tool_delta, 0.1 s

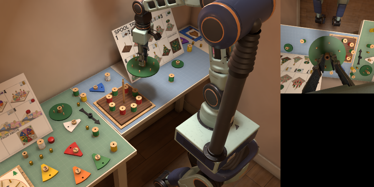R 13 893 1130, 1 100 0, -44 0 -90, 20. Base. Camera 1125, 0 70 71, 100 0 0

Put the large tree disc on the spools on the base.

R498503499500500500492
